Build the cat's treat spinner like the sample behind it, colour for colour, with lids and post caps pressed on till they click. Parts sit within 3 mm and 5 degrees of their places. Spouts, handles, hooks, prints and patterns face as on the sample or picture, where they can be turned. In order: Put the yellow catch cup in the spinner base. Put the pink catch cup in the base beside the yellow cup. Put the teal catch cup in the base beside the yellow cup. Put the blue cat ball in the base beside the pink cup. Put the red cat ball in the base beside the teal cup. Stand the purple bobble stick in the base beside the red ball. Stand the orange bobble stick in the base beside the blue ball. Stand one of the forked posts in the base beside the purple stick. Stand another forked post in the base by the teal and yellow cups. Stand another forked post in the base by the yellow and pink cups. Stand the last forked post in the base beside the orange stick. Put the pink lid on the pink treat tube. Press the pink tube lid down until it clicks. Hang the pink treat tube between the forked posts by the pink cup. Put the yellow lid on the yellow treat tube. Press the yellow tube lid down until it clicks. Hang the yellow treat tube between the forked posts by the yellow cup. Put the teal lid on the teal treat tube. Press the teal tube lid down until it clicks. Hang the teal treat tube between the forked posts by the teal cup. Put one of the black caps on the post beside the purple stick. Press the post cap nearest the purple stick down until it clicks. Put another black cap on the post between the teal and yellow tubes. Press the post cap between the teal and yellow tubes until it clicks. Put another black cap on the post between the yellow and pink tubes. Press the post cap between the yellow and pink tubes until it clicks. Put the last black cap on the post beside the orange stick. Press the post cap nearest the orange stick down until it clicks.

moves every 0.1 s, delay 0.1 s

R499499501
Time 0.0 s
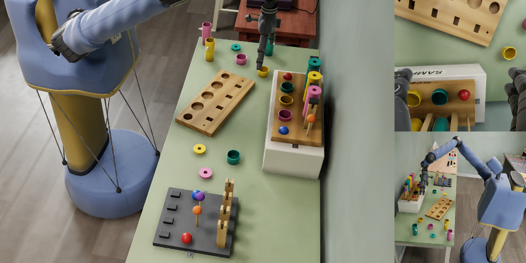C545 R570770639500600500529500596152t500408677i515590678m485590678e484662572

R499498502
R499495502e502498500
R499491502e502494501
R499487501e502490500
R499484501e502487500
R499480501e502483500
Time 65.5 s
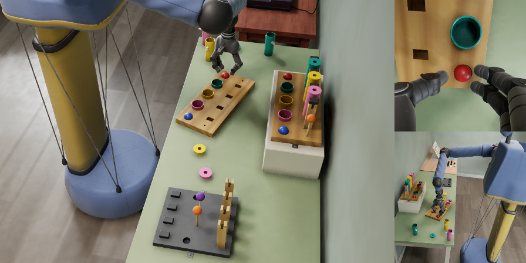C545 R536819675500600500415500552039t500469676i515532678m485529678e516691579

R492484448500497500500i500499500e482481450
R491487445500497500500e478484449
R491490445500497500500e475487450
R491491446499497501500
R491492446499497501500
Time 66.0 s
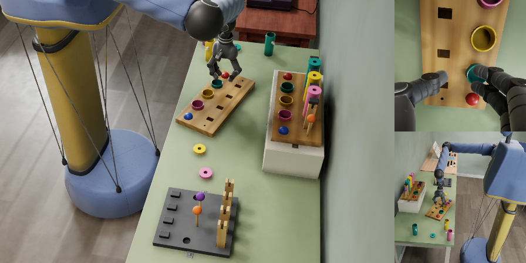C545 R532810647501600501412501548039t500468676i515531678m485529678e503681550

R491491445500497500500
R491492444500496500500e466488454
R490492445499496500500e466486457
R491491445499497500500e465485460
R491491445500497501500
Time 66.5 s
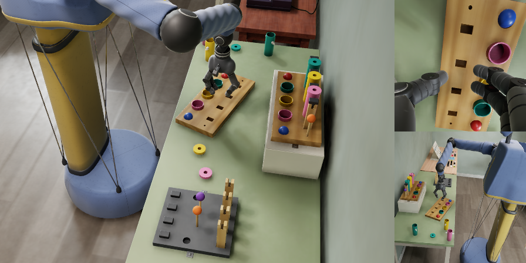C545 R527807620501600500410500543039t500468676i515531678m485529678e489675531

R490492445500497501500
R490492445499497500500
R491491446499497500500e460489468
R491491445499497500500e459489470
R492492446500497500500e458488471
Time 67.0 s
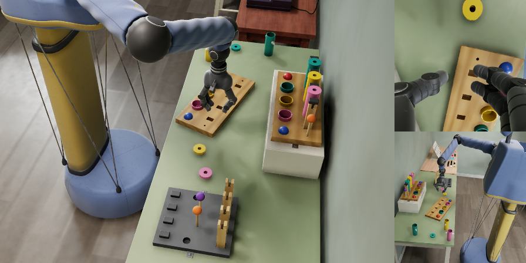C545 R522803588500600500407500537039t500468676i515531678m485529678e464668509

R491492445500497500500
R491491446499497500500
R491490445499497500500
R490492445499496500500e460492481
R491491445499496500500e463492484
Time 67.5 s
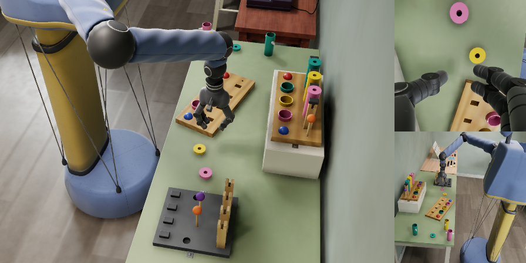C545 R518799562500600500405500532039t500468676i515531678m485529678e446664498

R491491446499497500500e463493485
R491492445500497500500e464495487
R490491445500497500500
R491490445499497500500
R491492446499497500500
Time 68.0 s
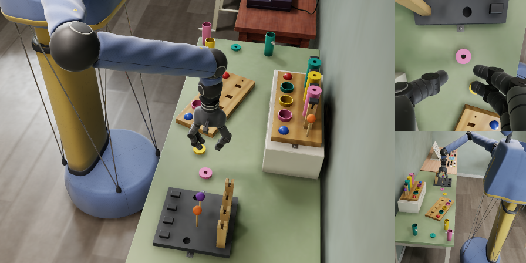C545 R513795530500600501403500526039t500468676i515531678m485529678e423660489

R491492446499497500500
R490493445499497500500e477497495
R491494445499497500500
R492498450499498500500
R492502457499499500500
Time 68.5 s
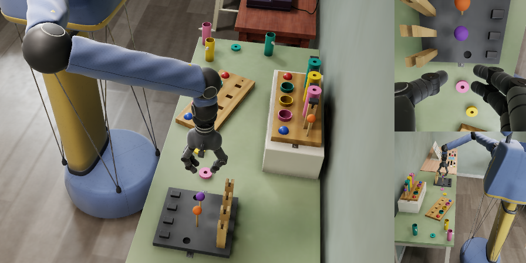C545 R509793504500600501402500520039t500468676i515531678m485529678e413659487

R494506470499499500500
R497508483
R499506494
R499501500
hold
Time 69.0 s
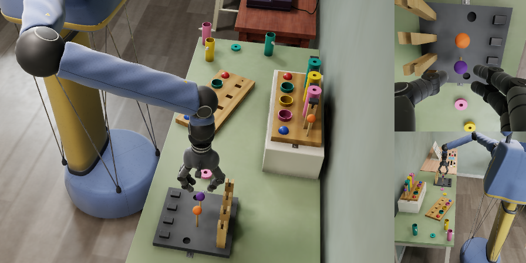C545 R506796489500600500402500519039t500468676i515531678m485529678e409660486

hold
hold
hold
R500498501
hold
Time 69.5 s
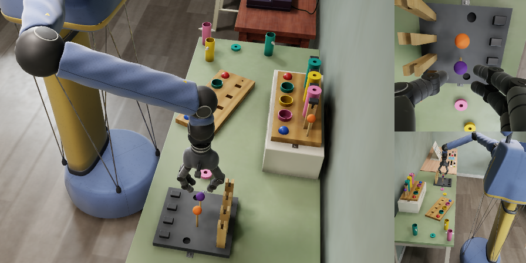C545 R506796489500600500402500519039t500468676i515531678m485529678e409660486

R500497502
hold
hold
hold
R500503501
R500509501
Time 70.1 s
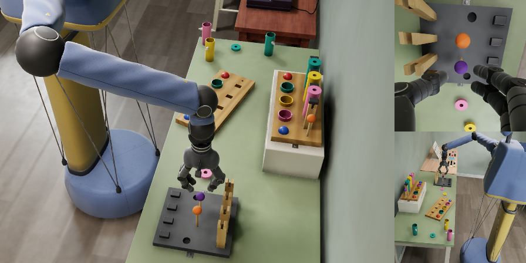C545 R506796489500600500402500519039t500468676i515531678m485529678e409660486

R500515500e509505501
R500519500e511506502
R499519501
R499515502
R499510501
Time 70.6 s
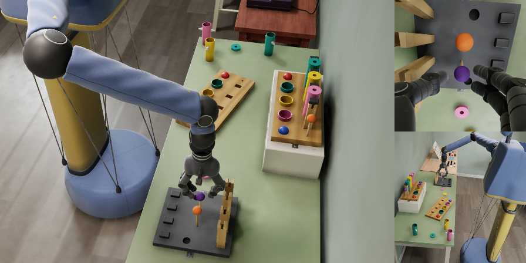C545 R506805489500600500402500519039t500468676i515531678m485529678e413663487

R499507501
hold
hold
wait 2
Rt500504500i500496500m500497500
Rt500512500i500488500m500489500
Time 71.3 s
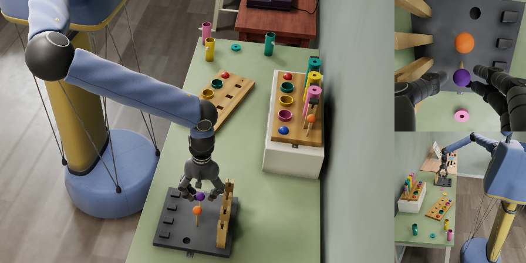C545 R506808489500600500402500519039t500468676i515530678m485529678e414664487

hold
Rt500504500i500497500m500498500
Rt500505498i500496498m500497499
Rt500513495i500490496m500491497
Rt500520491i500484494m500484494
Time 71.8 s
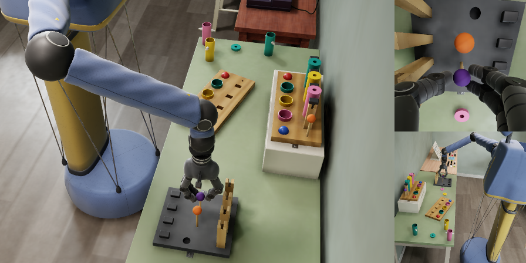C545 R506808489500600500402500519023t500477677i515523678m485523678e414664487

Rm500485495
Rt500519492i500484495m500485495
R499494501
R499489501
R499484502
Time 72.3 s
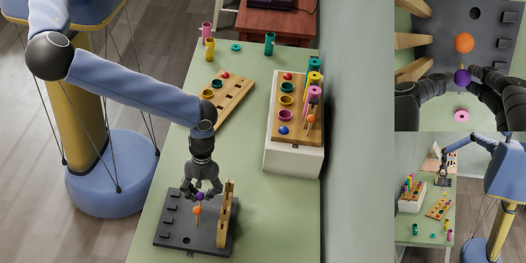C545 R506807489500600500402500519018t500480675i515521678m485520677e413664487

R499482502
R496478502
R493476502
R491480503
R491487503
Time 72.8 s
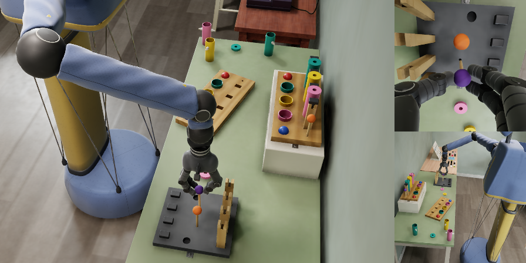C545 R505798489500600500402500519018t500480675i515521678m485520677e409661486

R495493502
hold
hold
R500493506
R502487512
